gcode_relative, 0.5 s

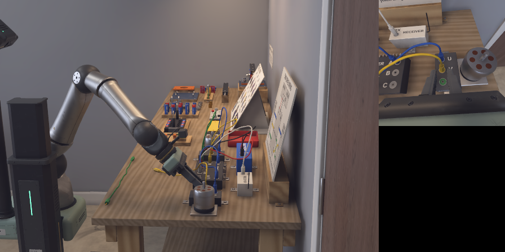R -240 -578 65, 0 -71 -70, -100 -1 1, 21. Base. Camera -1801 -705 670, 96 9 -26, 9 -100 -2

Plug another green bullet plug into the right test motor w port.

G91 G1 X-5.3 Y61.1 Z24.5 A16.5 B12.5 C16.2 S20.9
